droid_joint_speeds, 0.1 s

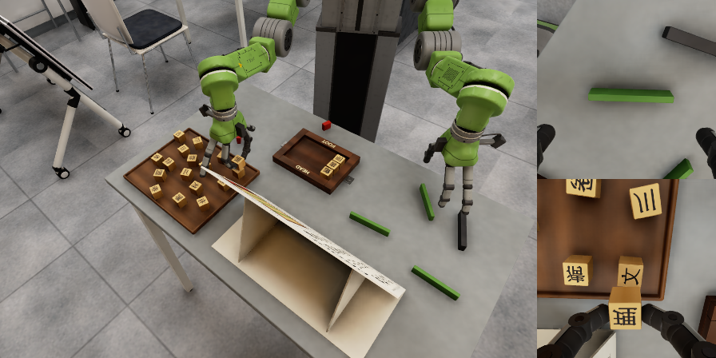R joints 8 -12 65 57 126 140 -40, 501 -254 83, 1 0 -100, -93 38 -1, 126, tips 18 -98 132, 18 104 128, -18 18 147, -18 -20 148. L joints 11 -15 64 65 118 151 -59, 476 271 95, 0 0 -100, 97 24 0, 126, tips 18 99 131, 18 -104 128, -18 -67 147, -18 67 147. Torso joints 757. Base. Camera 1099 54 782, -60 -22 -77, -26 96 -6

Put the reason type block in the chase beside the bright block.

[-0.66, -0.45, -0.10, 0.74, -0.34, 0.44, 1.80, 0.00, 0.000, 0.000, 0.000, 0.000, 0.000, 0.000, 0.000, 0.000, 0.000, 0.000, 0.000, 0.000, 0.00, 0.01, -0.01, -0.01, 0.00, 0.00, 0.00, 0.00, 0.000, 0.000, 0.000, 0.000, 0.000, 0.000, 0.000, 0.000, 0.000, 0.000, 0.000, 0.000, 0.000, 0.000, 0.000, 0.00]
